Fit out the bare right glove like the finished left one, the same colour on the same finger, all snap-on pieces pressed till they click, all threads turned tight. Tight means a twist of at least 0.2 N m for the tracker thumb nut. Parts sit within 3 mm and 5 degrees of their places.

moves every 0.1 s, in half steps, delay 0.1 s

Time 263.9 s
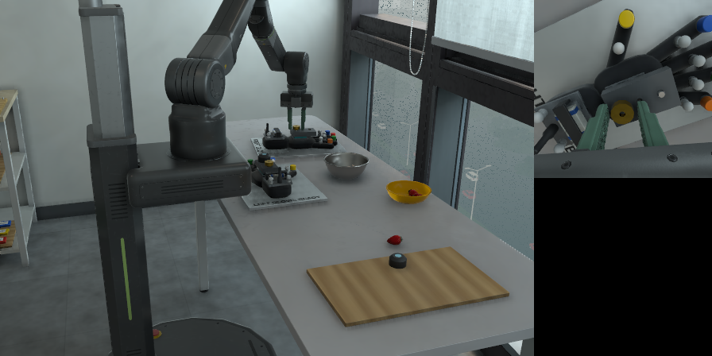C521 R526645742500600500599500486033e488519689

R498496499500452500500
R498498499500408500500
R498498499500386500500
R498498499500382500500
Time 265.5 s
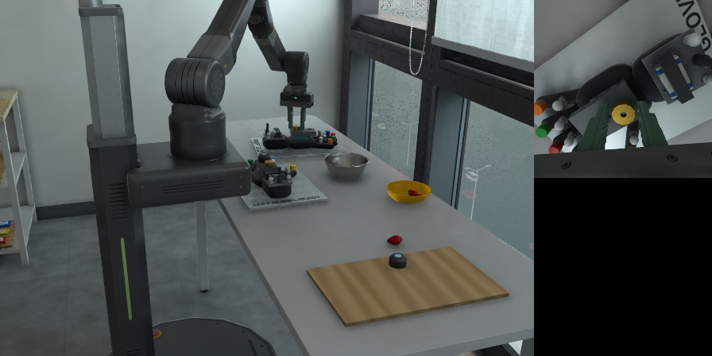C521 R526644742500600500402500522032e489519689

R500498497500380500500
R500498497500382500500
R497498498500382500500
R498498499500382500500
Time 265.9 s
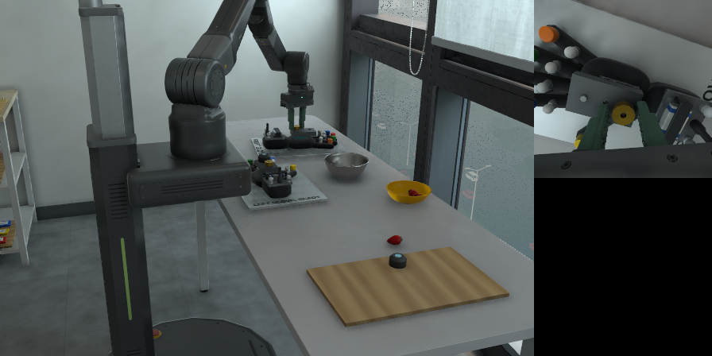C521 R526644742500600500421500439032e489519689

R498498499500382500500
R500498497501380498500
R500496497501380498500
R498496499500390500500
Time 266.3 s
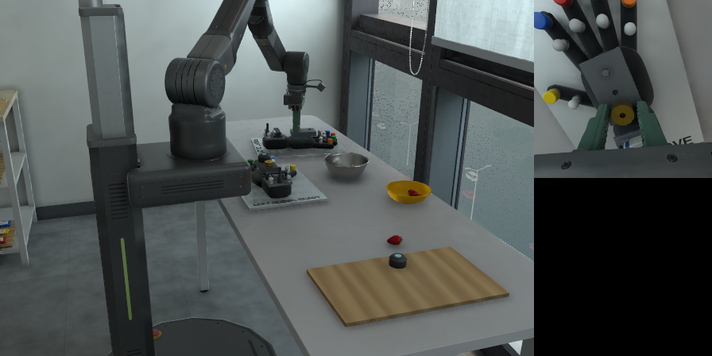C521 R526644742500600500496500400032e488519689

R498498499500430500500
hold
R500498497500496500500
hold
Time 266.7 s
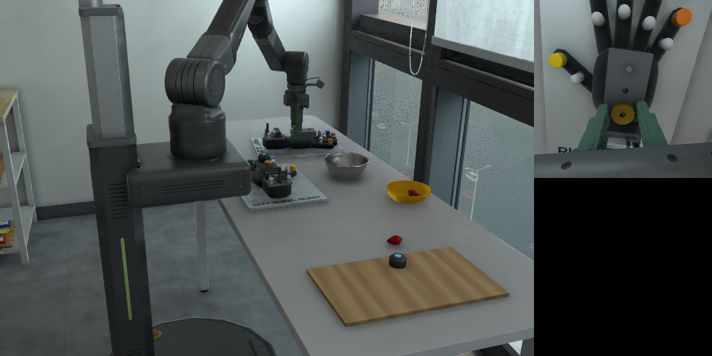C521 R526644742500600500537500407032e488519689

hold
R498498499500500500468
hold
hold
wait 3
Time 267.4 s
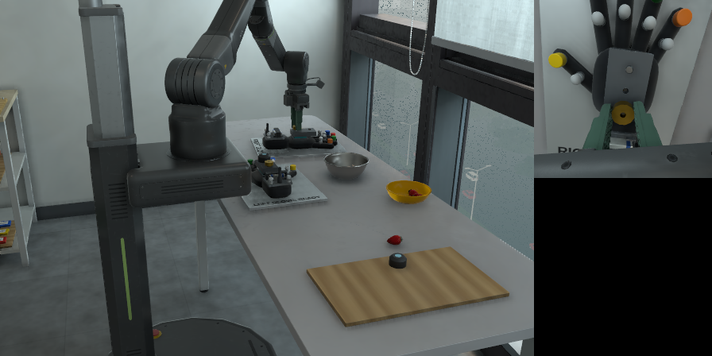C521 R526644743500600500537500407024e488519689

R498498496500508500500
R498498496500548500500
R498498496500592500500
R498498496501614498500
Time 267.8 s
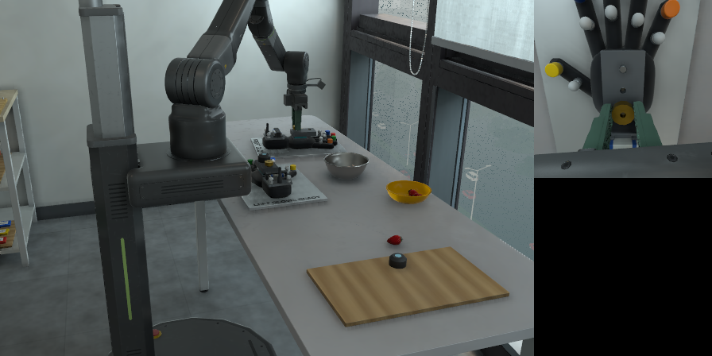C521 R526644743500600500515500401024e488519689

R498498496501620498500
R500498497500620500500
R500498497500620500500
R500498497500618500500
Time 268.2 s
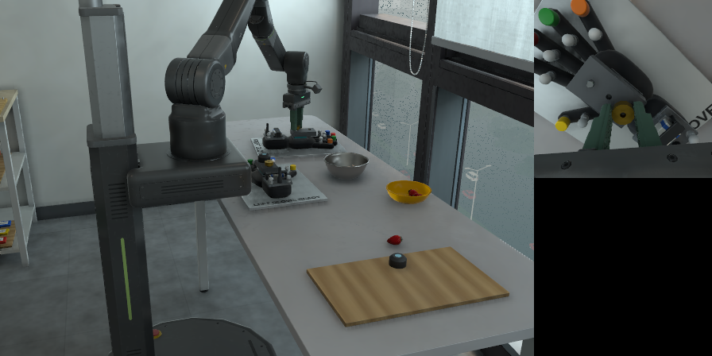C521 R526644742500600500434500425024e488519689

R498498499500618500500
R498498499500620500500
R500498497500620500500
R500498497500618500500
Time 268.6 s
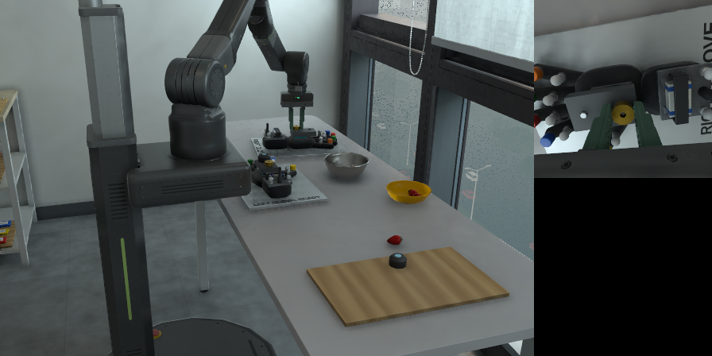C521 R526645742500600500400500503024e489520689

R500498497500618500500
R500498497500620500500
R500498497500620500500
R500498497500618500500
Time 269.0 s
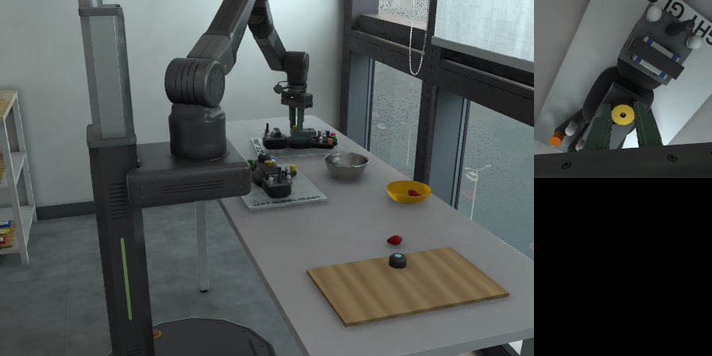C521 R525645742499600500447500585024e489519689

R500498497498618499500
R500498497498620499500
R500498497500620500500
R500498497500618500500
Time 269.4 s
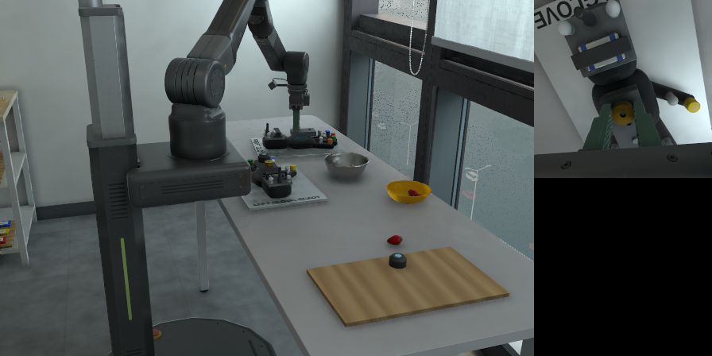C521 R525645743500600500520500598024e489519689

R500498497500618500500
R500498497500620500500
R500498497500620500500
R500498497500618500500
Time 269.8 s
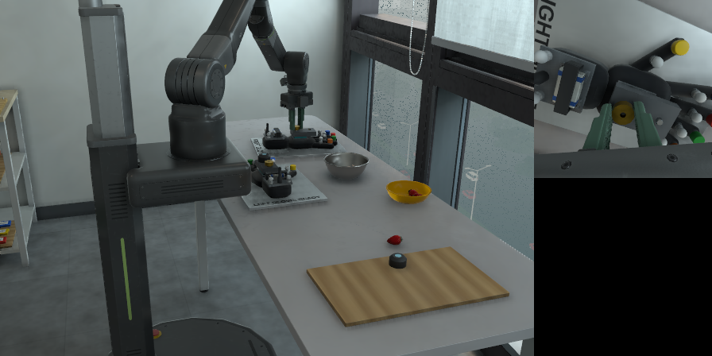C521 R526645743500600501588500547024e489519689

R500498497500610500500
R500498497500570500500
R500498497500528500500
hold
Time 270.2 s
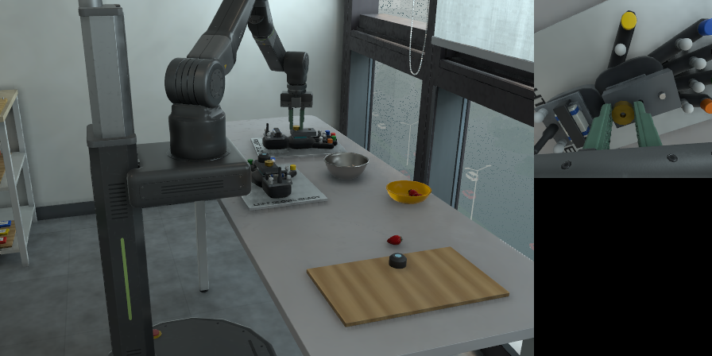C521 R526645743500600500599500486024e488519689

hold
R498498496500498500510
R498498496500498500508
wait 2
R500498497
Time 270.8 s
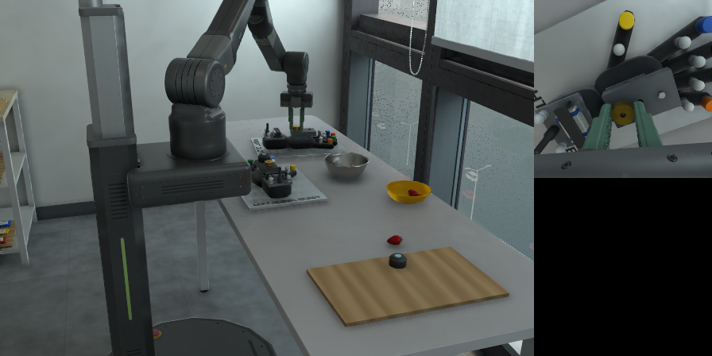C521 R526645742500600500599500485033e488519689

hold
R498498499500492500500
R498498499500452500500
R498498499500408500500
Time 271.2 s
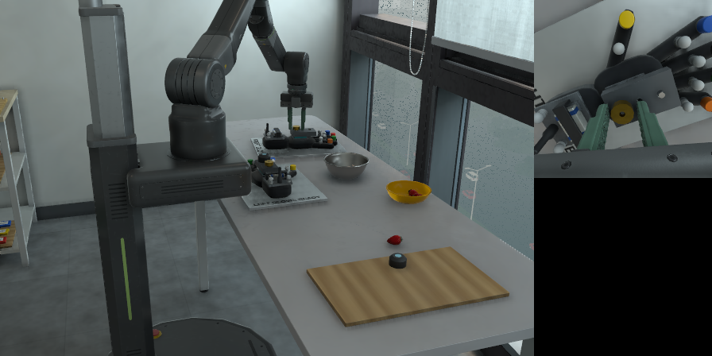C521 R526645742500600500599500488032e489519689

R500498497500386500500
R500498497500382500500
R498498499500380500500
R498498499500380500500
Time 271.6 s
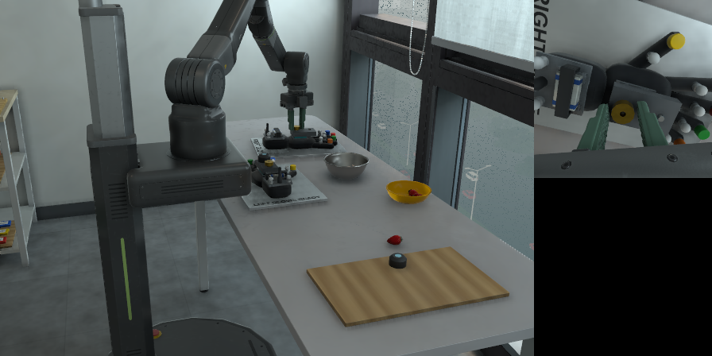C521 R526645742500600500581500559032e489519689

R498498499500382500500
R500496497500382500500
R500496497500382500500
R500498497500382500500
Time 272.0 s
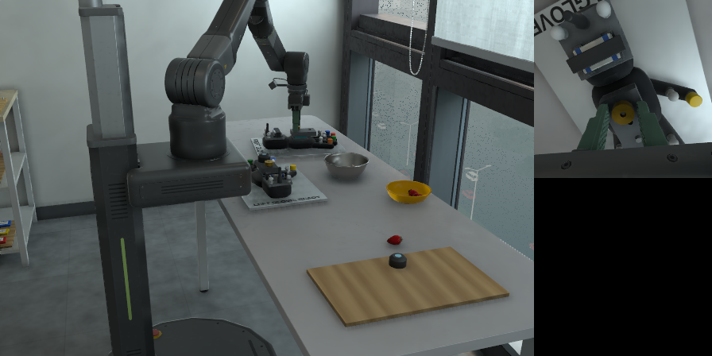C521 R526645742500600500507500600032e489519689

R498500499500380500500
R498498499500380500500
R498498499500382500500
R498498496500382500500
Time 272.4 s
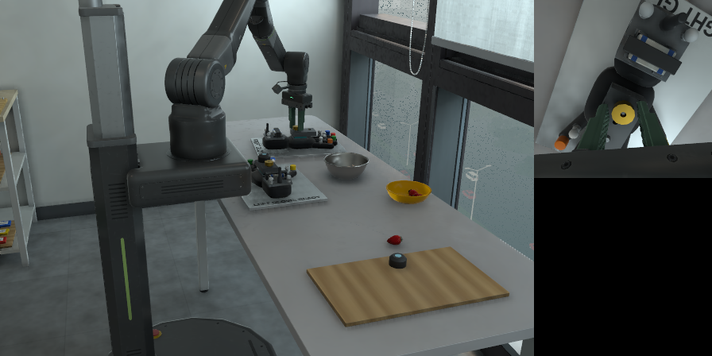C521 R526645742500600500428500569032e489520689

R498498496500382500500
R500496497500380500500
R498498499500380500500
R498498499500382500500
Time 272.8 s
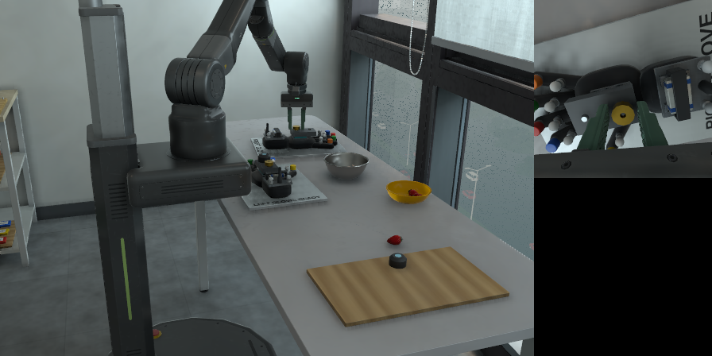C521 R526645742500600500401500489032e489519689

R498498499500382500500
R500498497500382500500
R500498497500380500500
R500498497500380500500
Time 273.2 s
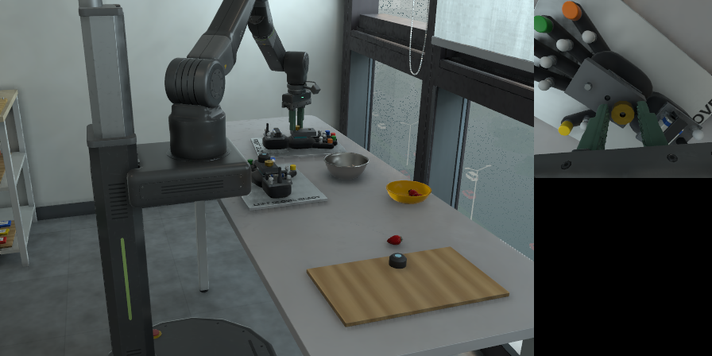C521 R526645742500600500444500417032e488520689

R498498499500382500500
R498498499502390501500
R498498499502430501500
R500498497501474498500
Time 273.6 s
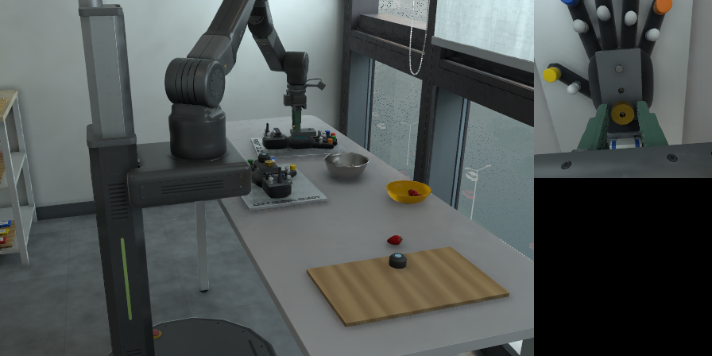C521 R526645742500600500526500403032e489520689

hold
R498498499500500500500
hold
R500498497
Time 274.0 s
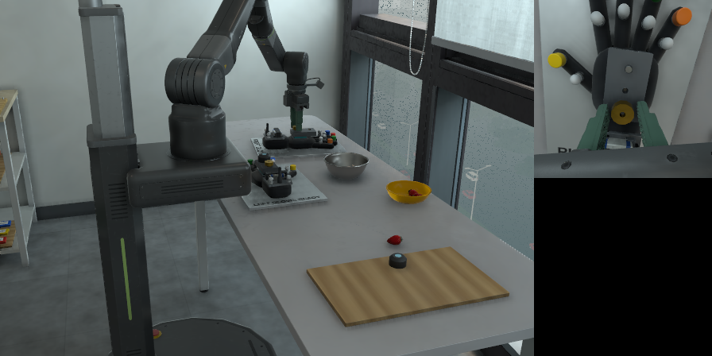C521 R526645742500600500537500407032e488519689

R500496497500500500468
hold
hold
hold
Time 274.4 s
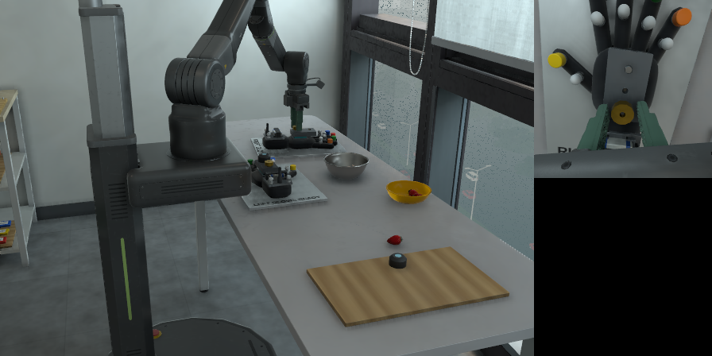C521 R526645742500600500537500407032e489519689

hold
hold
R500498497500508500500
R500498497500548500500
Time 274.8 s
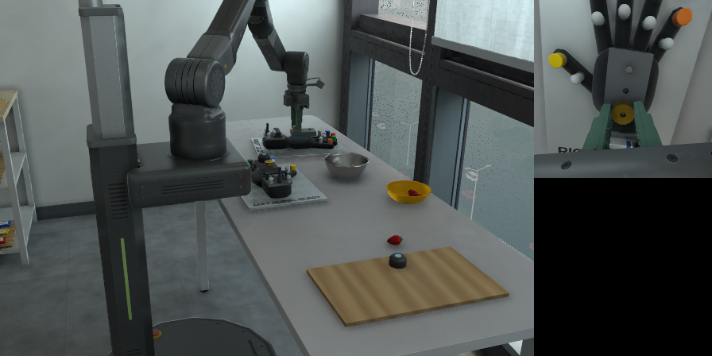C521 R526645743500600500537500407024e489519689

R498498496500592500500
R498498496500614500500
R500498497500618500500
R500498497500620500500
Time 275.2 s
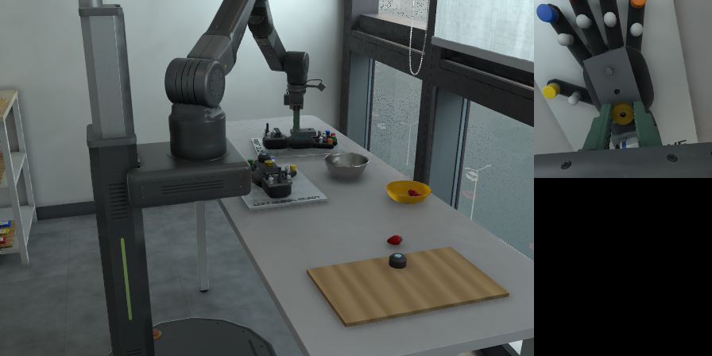C521 R526645742500600500482500402024e489519689

R500498497500620500500
R500498497500620500500
R500498497500618500500
R500498497500618500500
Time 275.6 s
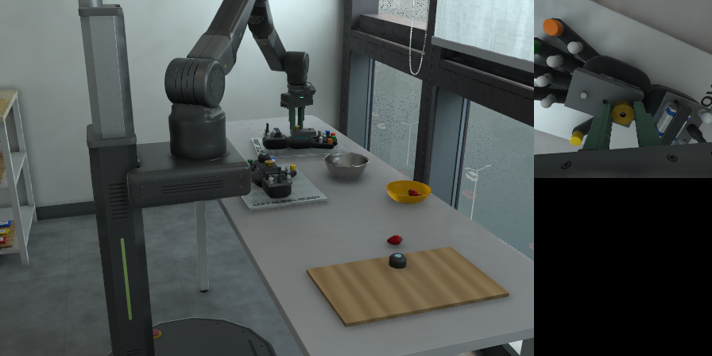C521 R526645742500600500413500451024e489519689

R500498497500620500500
R500498497500620500500
R500498497500618500500
R500498497500618500500
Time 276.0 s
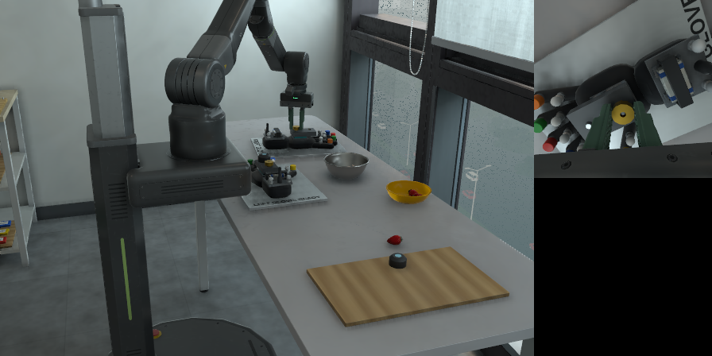C521 R526645742500600500406500535024e489519689

R500498497500618500500
R500498497500620500500
R500498497500620500500
R500498497500618500500
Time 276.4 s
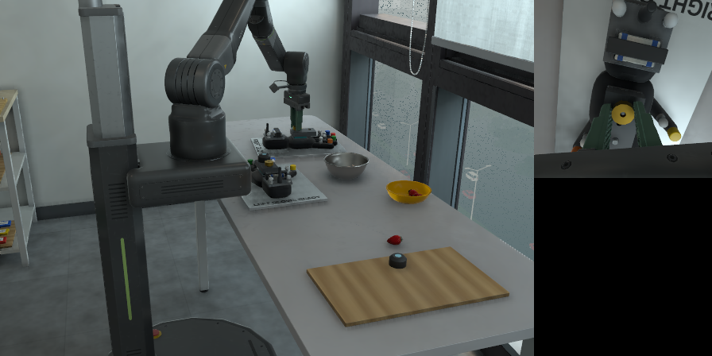C521 R526645742500600500477500597024e488519689

R500498497500618500500
R500498497500620500500
R500498497500620500500
R500498497500618500500
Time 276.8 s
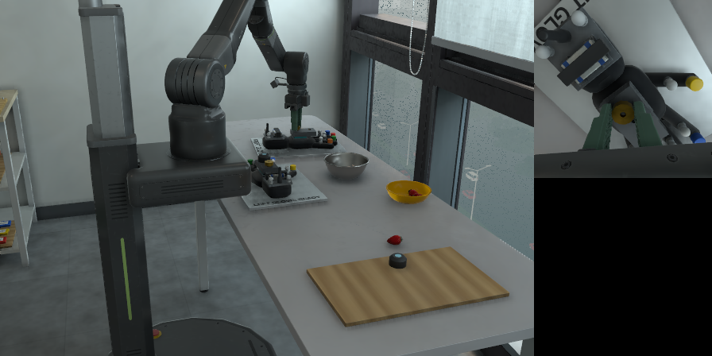C521 R526645743500600500551500586024e488519689

R500498497500618500500
R500498497500620500500
R500498497500612500500
R500498497500570500500
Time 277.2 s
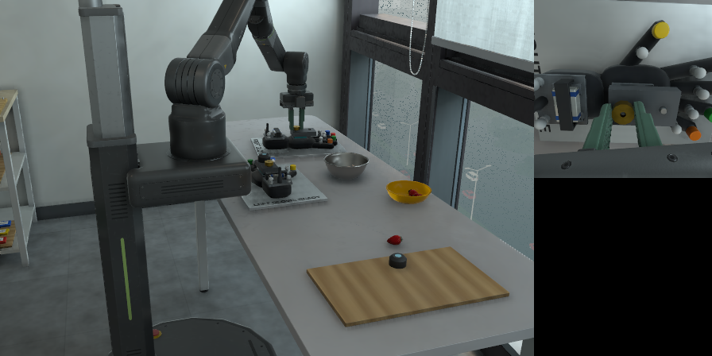C521 R526645743500600500599500517024e488519689

R500498497500526500500
hold
hold
R500498497500500500510
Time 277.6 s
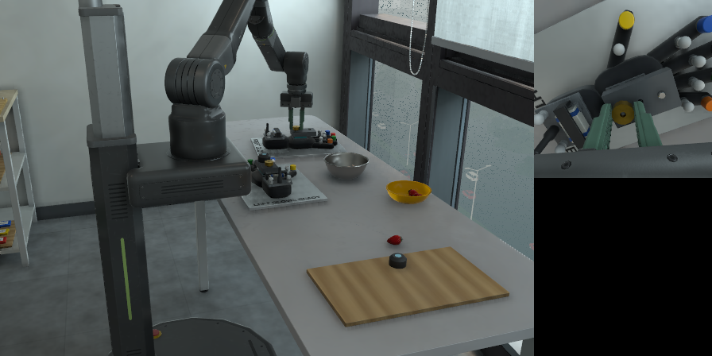C521 R526645743500600500599500485024e488520689

R500498497500500500507
hold
hold
R497498498502492501500
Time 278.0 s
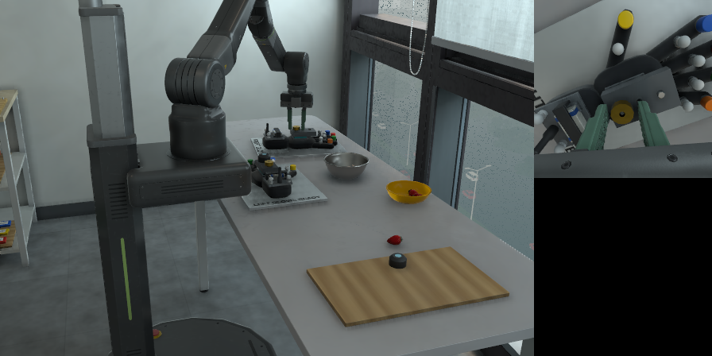C521 R526645742500600500599500485031e489520689

R497498498502450501500
R500498497500408500500
R500498497500386500500
R498498499500382500500
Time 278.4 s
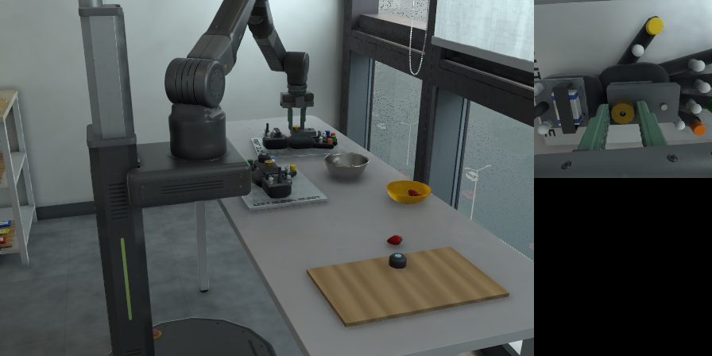C521 R526645742500600500596500530031e489519689

R498498499500380500500
R498498499500380500500
R500498497500382500500
R500498497500382500500
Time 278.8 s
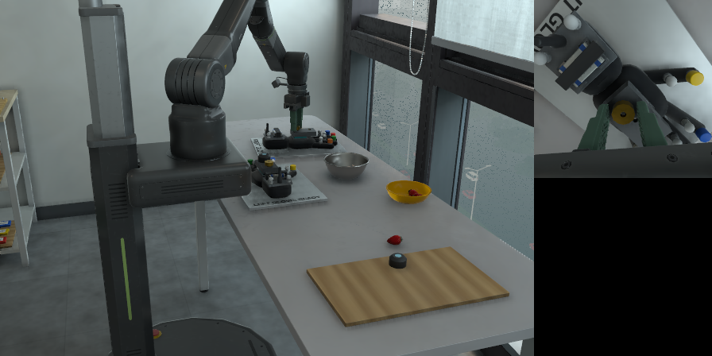C521 R526645742500600500538500592031e489520689

R500498497500382500500
R498498499500382500500
R498498499500380500500
R498498499500380500500
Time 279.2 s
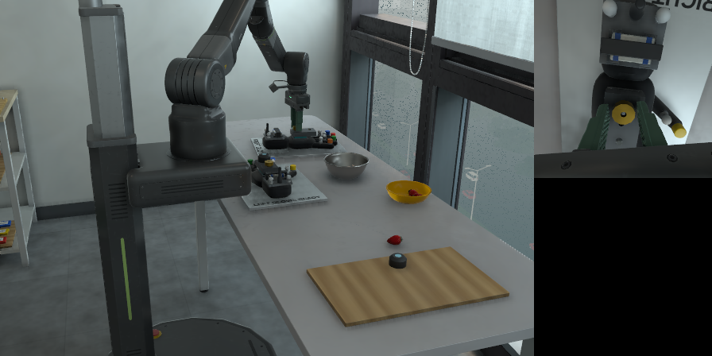C521 R526645742500600500454500589031e489520689

R500498497500382500500
R500498497500382500500
R500498497500382500500
R498498499500382500500
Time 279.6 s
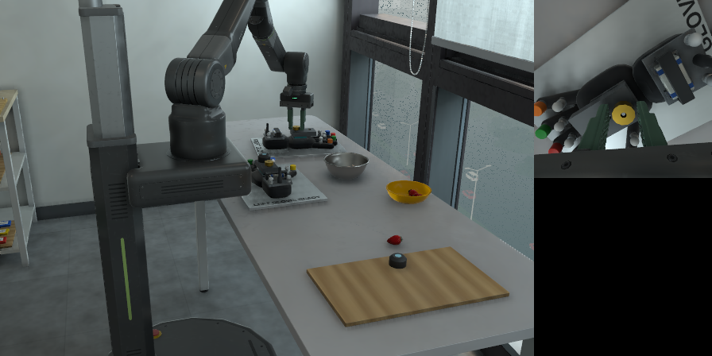C521 R526645742500600500402500522031e489520689

R498498499500380500500
R498498499500380500500
R500498497500382500500
R500496497500382500500
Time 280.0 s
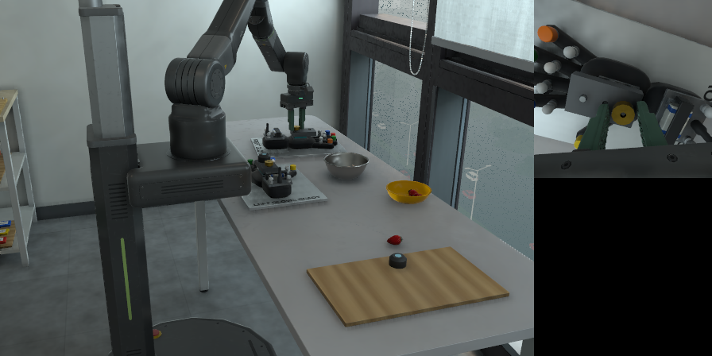C521 R526645742500600500427500431031e489520689

R500496497500380500500
R498498499500380500500
R498498499500382500500
R498498499500390500500
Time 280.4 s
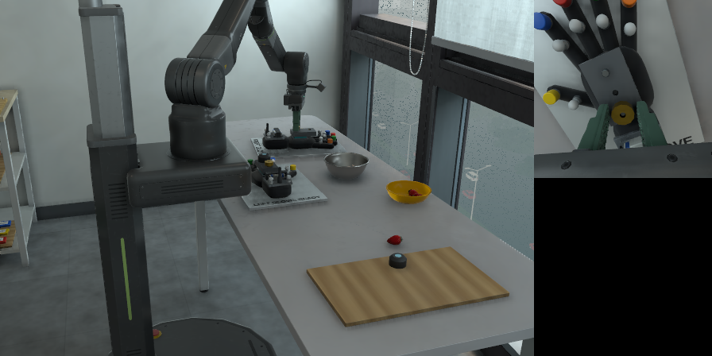C521 R526645742500600500496500400031e489520689

R500498497500430500500
R498498496500474500500
hold
R498498499
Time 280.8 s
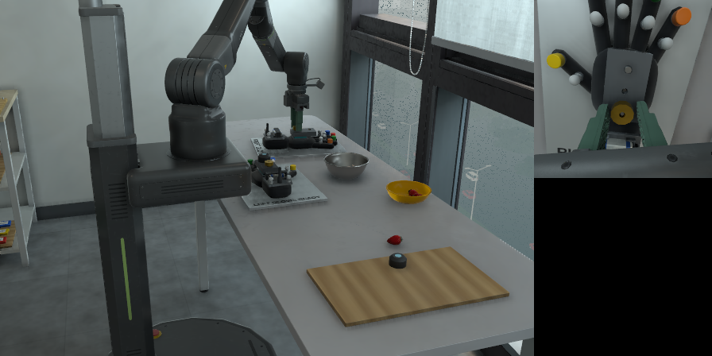C521 R526645742500600499537499407031e488520689

R498498499502500501468
hold
hold
hold
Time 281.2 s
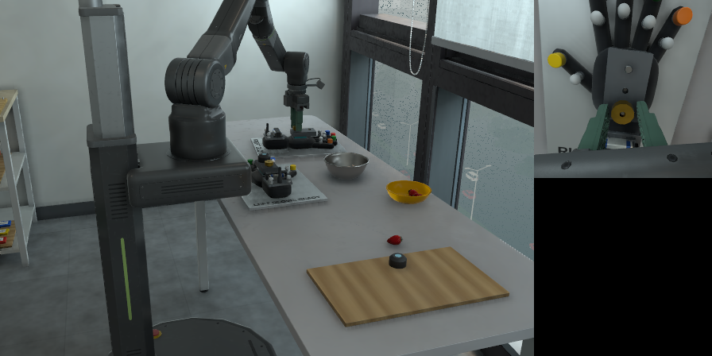C521 R526645742500600500537500407031e489519689

hold
hold
R500498497498508499500
R500498497498548499500
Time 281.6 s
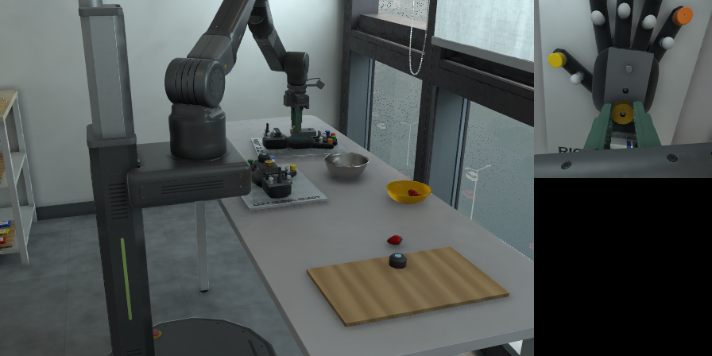C521 R526645742500600500535500406023e489520689

R500498497500592500500
R500498497500614500500
R500498497500618500500
R500498497500618500500
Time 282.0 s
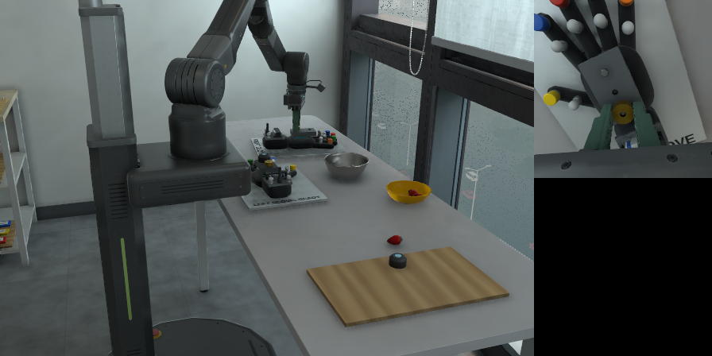C521 R526645743500600500472500404023e489520689

R500498497498620499500
R500498497498620499500
R500498497500618500500
R500498497500618500500
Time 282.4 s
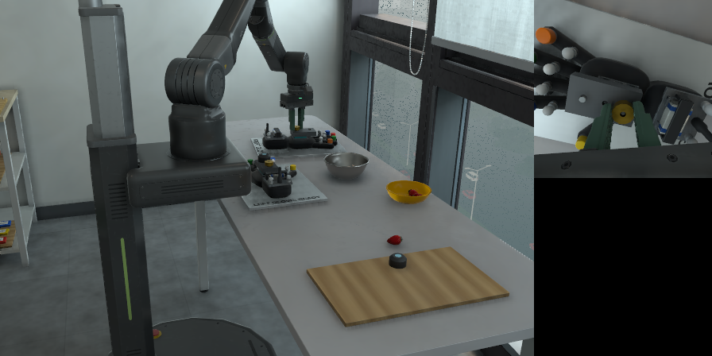C521 R526645743500600500408500460023e489520689

R500498497500620500500
R500498497500620500500
R498498496500618500500
R498498496500618500500
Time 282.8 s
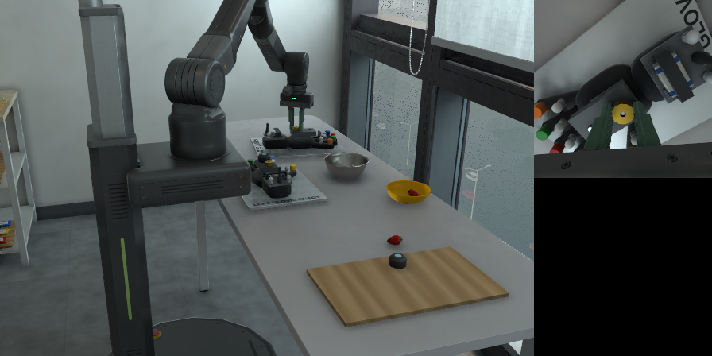C521 R526645743500600500411500545023e489520689

R498498496500618500500
R498498496500620500500
R498498496500620500500
R498498496500618500500
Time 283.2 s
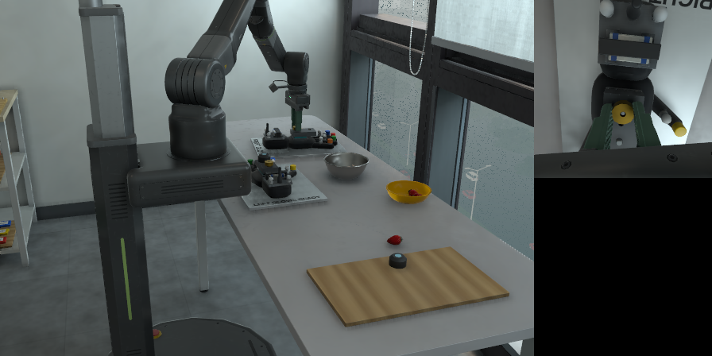C521 R526645743500600500477500597023e489520689

R500498497500618500500
R500498497500618500500
R500498497500620500500
R500498497500620500500
